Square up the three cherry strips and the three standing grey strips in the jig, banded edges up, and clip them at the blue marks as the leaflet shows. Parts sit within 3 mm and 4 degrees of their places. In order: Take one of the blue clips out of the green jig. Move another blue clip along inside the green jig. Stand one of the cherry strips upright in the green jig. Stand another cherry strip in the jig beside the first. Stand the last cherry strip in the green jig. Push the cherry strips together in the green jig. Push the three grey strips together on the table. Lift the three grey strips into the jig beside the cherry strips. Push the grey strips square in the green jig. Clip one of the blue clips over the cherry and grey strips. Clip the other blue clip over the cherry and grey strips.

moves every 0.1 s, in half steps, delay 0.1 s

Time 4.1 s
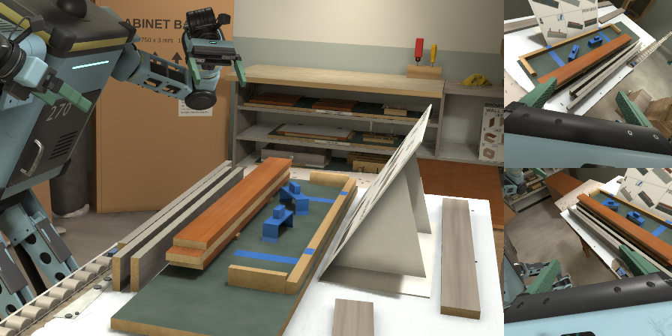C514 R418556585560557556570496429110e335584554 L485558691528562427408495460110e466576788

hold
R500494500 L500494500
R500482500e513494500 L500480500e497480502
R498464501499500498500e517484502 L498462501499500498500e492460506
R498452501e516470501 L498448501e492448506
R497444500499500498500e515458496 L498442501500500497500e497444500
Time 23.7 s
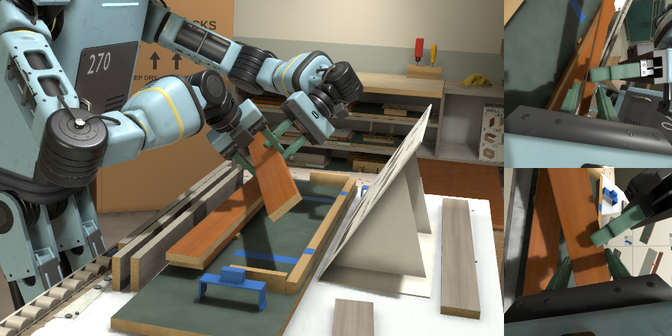C514 R513585606563569536573432504059e432563526 L514582613434565463431428496032e503548694

L500500500501500502468
hold
hold
hold
hold
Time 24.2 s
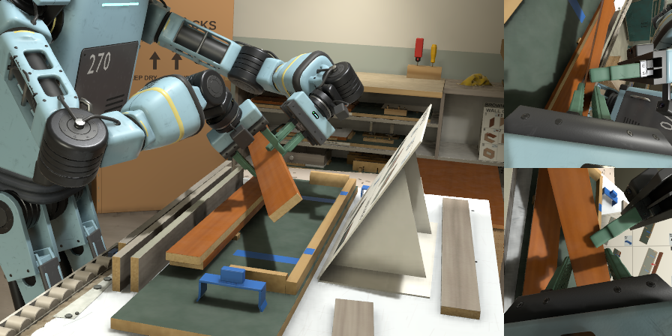C514 R513585606563569536573432504059e432563526 L514582613433565463432427495015e503548693

hold
R500500500500500500522
hold
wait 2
R491492494
R474474485
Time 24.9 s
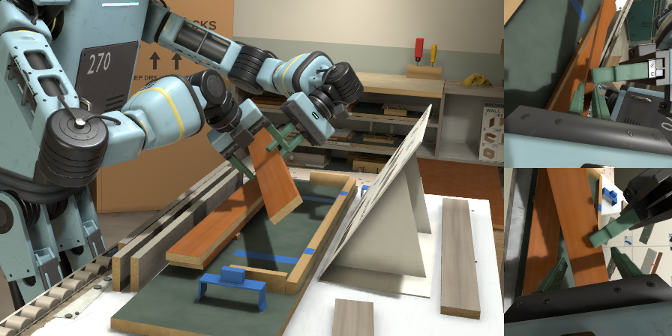C514 R513585606563569537573432504081e432563526 L514583613434565463431427495015e503548693

R463458468498502504500
R461454449500508513500
R469460436498514521500 L504498499498502497500
R479468428498518527500 L515500496498506487500
R486472428498520531500 L524500495498510477500
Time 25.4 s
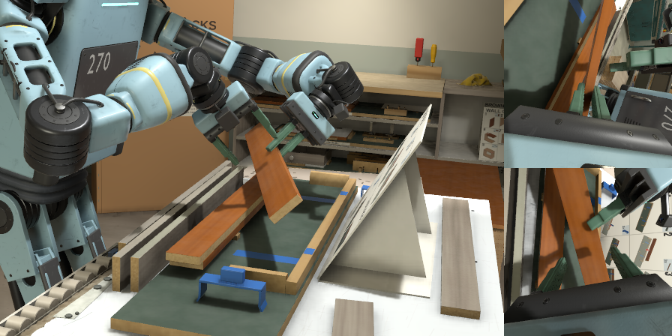C514 R505575595559574533578438500081e428555518 L515583613434566463431428496015e503548693

R486472425498520531500 L531498492498512471500
R485472426498520531500 L534498489499514468500
R483472428498520531500 L537498489497514467500
R484472429497520530528 L538500491497514467500
R487474432496520528500 L537500492497512467500
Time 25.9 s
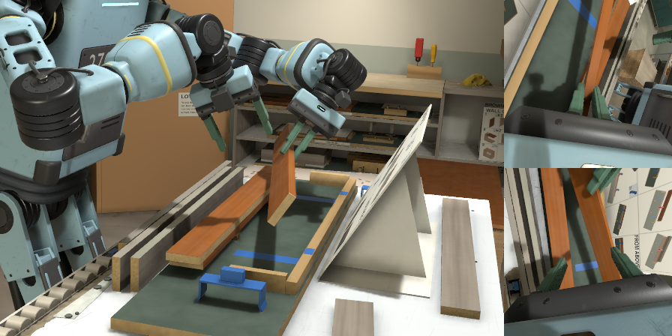C514 R501567576540589523591462485081e427544512 L523583610450581469414449506015e505542689

R488476444498516524500 L537496489497512467500
R489482458499512518500 L537496489497514467500
R492490473498508511500 L537496489497514467500
R499496488 L537496489497514467500
L536502491497512467500
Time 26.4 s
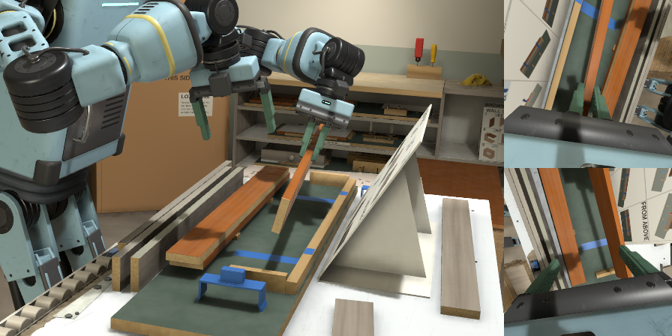C514 R497562562525595517594480472109e426538509 L533583608474593473404479520015e506537687

L533516490497512470500
L525532494499508478500
L512540496
L503532500499500498500
L498514501
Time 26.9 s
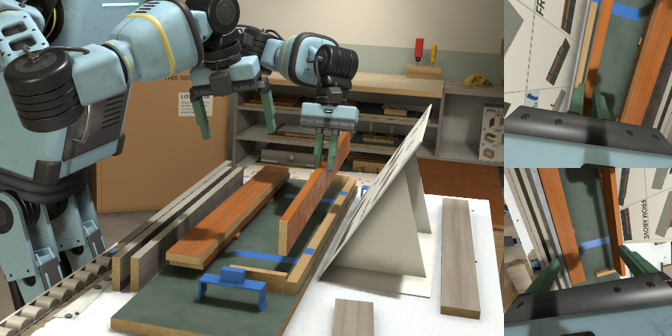C514 R498562562525595517594480472109e427538509 L541589606493596474404500529015e506537686

hold
hold
L500498500
hold
hold
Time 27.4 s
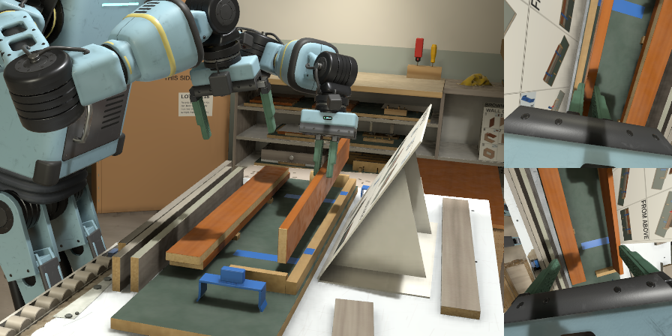C514 R498562562525595517594480472109e427538509 L541591606493596474404500529015e505538687

hold
R498516521502500503475 L500518500
R497534545505500506500 L502536499
R497548565507500510500 L499540496498500501500
R497554575510500510500 L498528491
R494560582510498510500 L497524492497500500500
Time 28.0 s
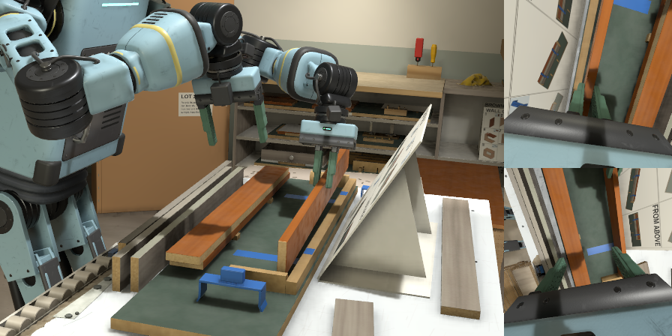C514 R497568571521596520595485472084e430542513 L541598605492596473404500529015e504541685

R495562584510498510500 L498522494496500501500
R497560582510500510500 L500520497494500502500
R496560581510500510500 L499524498494500502500
R500558573508500507500 L497520500494500502500
R505556566505500504500 L498514501
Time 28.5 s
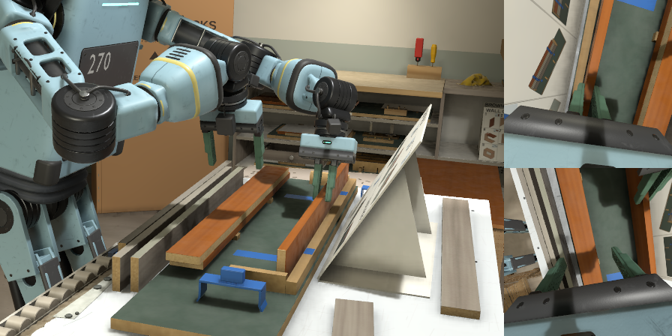C514 R496585593511595529596497472084e438553524 L541605605491595469404500529015e503545685

R507546550504500502500
R508534534 L500504500
R505518516
hold
hold
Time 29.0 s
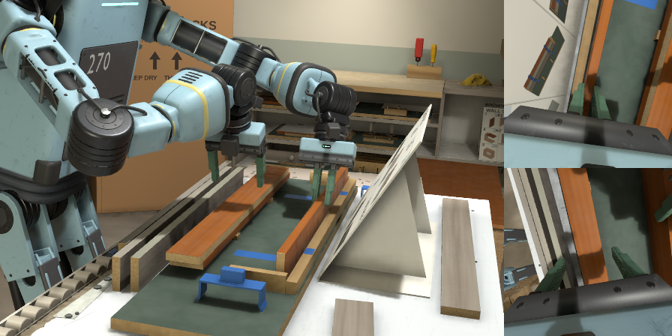C514 R498596605509595531596500472084e442559532 L540606605491594468404500529015e502546685

hold
hold
L500498500
hold
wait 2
R501514502500500500495 L500500500500500500510
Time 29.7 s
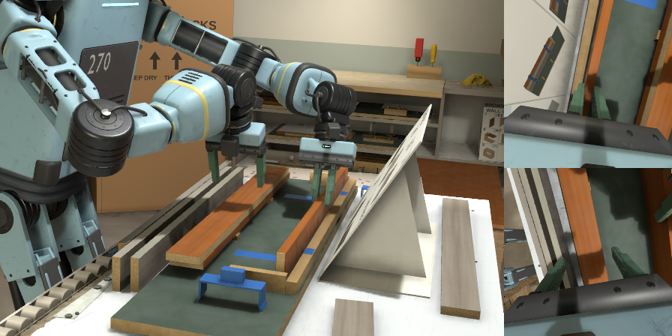C514 R498596605509594532596500472084e442560532 L540606605491594468404500529015e503546685

R502532503 L500500500500500500505
R501542504
R502542503499498498500 L500496500
R501536502 L500476500
R501528502500500500500 L500452500
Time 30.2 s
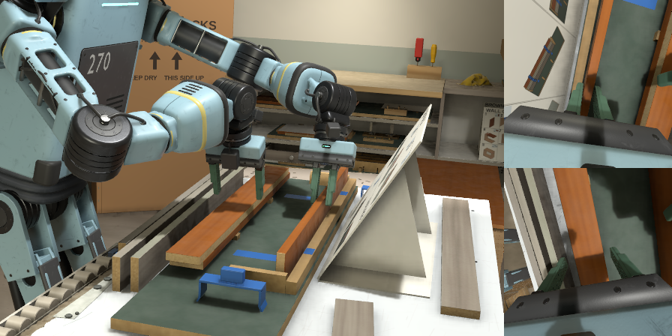C514 R498604606509595531596500472079e440562533 L540606604491594468404500529020e503546685

R500522500 L500444503
R500520500 L498452501
L500474500498500501500
R500502500
hold
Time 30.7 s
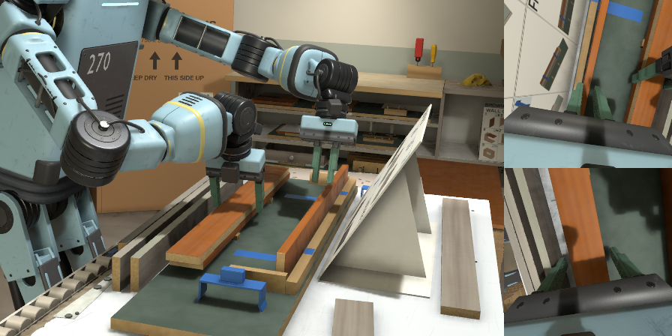C514 R499609606509595531596500472079e439564534 L540594605491594468404500529020e505541688

hold
hold
R500500500500500500460
R500500500500500500460
R500500500500500500460
R500500500500500500460
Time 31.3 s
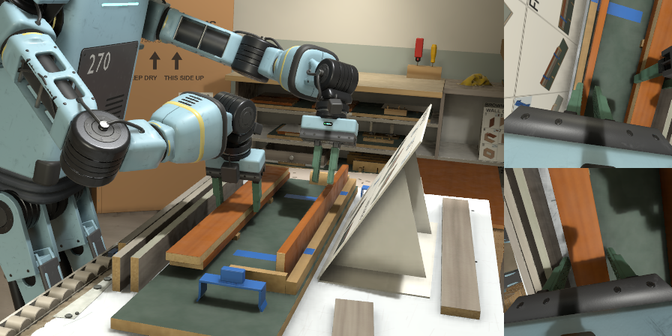C514 R499609606509595531596500472061e439564534 L540594605490594468404500529020e505541688

R500500500500500500490
R500500500500500500490
R500488500500500500490 L497492512500500497525
R500466500 L495480534497502492500
R501442502 L493468558496506488500
R501430502501500502500 L491458577495508486500
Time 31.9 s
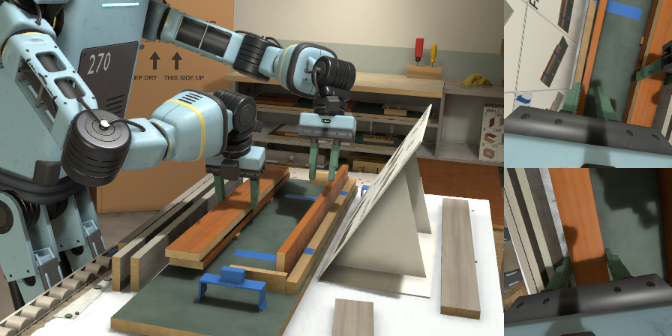C514 R499606606509595531596500472059e440563533 L540592608493594467404503529035e506541693

R506436501504504509500 L488454584495510484500
R510452500509508518500 L488452587495510484500
R514470502512510523500 L483452583494510482500
R517482502514512525500 L475452576490512477500
R516488501512512526500 L467456563488514474500
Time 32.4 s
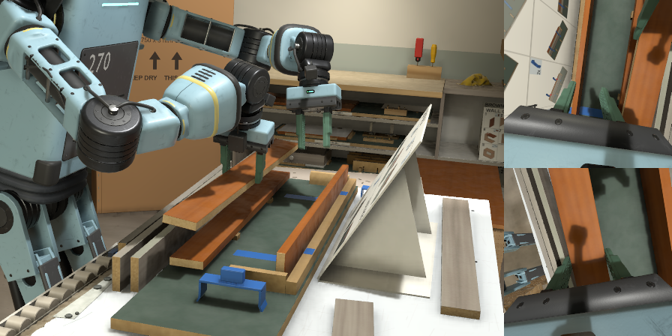C514 R500592606500593536594513468059e445558534 L537580630505592462409520537045e505538721

R516488501512512526500 L460460543486516475500
R517486502514512525500 L456468521485514474500
R517488500515512526500 L454476505485514474500
R517488500513512528500 L452480496484514472500
R518486501512512526500 L450480493484514472500
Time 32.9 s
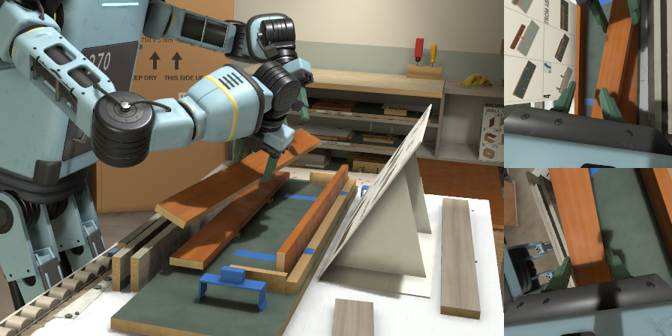C514 R505590606482585549583540461059e450557539 L526570639521583449423546544045e497537742

R517486502512512526500 L448488481485512474500
R517486502514512525500 L449502459488512477500
R517488500514512525500 L456520438491508484500
R517488500512510523500 L470532427495504494500
R514488499510508520500 L481536432
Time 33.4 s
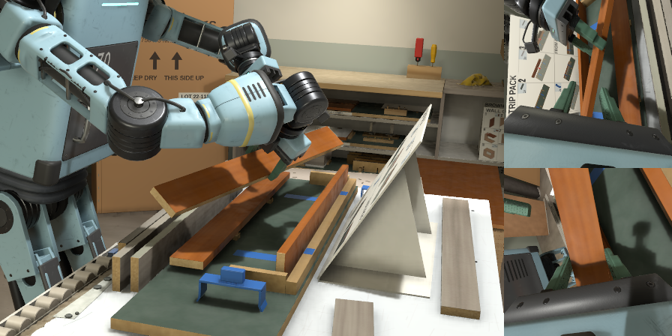C514 R509586607468572561565563459059e455556545 L513569631532570436441567544045e495543742

R511490502508506514500 L489528448
R504494502504504509500 L493518470
R501496502
L499502498
hold
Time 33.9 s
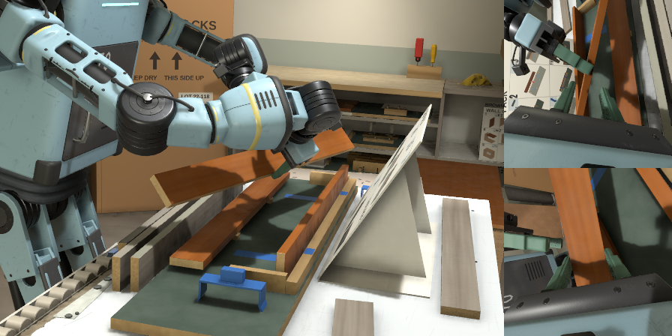C514 R512584607463565567555573460059e458554549 L510576619532569436441568544045e498550731

hold
hold
L508514487499500498500
L517526472497500500487
L519532468
L515526474
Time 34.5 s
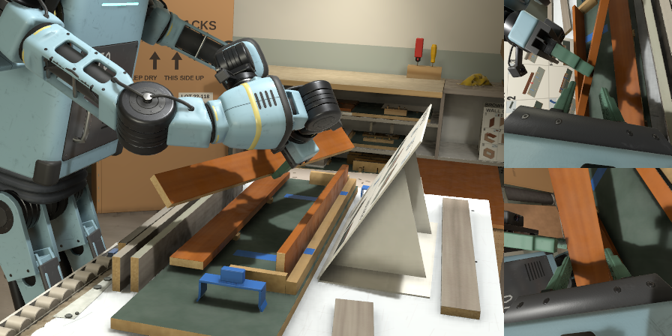C514 R512585607463565567555573460059e458554549 L511579616532569435441568543045e497552728

L509516486
hold
hold
L498500501500500500468
hold
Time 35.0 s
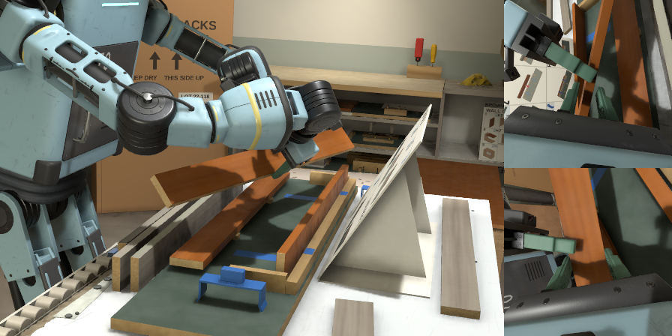C514 R512584607463565567555573460059e458554549 L514582613532569435441569543032e497554725

hold
hold
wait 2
R500500500500500500522
hold
hold
